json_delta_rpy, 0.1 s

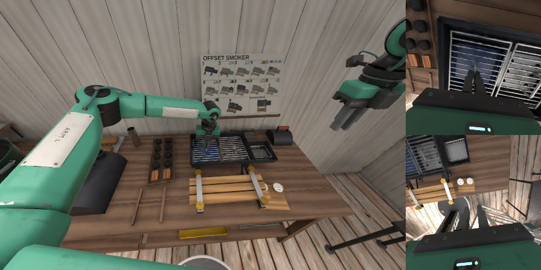R 482 -347 443, 0 -1 -100, 17 -98 1, 18. L 629 43 170, -1 8 -100, 17 -98 -8, 5. Base. Head 6 41. Camera 140 7 674, 75 8 -66, 10 -99 0

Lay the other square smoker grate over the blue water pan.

{"left": {"position": {"x": 0.0, "y": 0.0, "z": -0.4}, "grip": 0.22}}
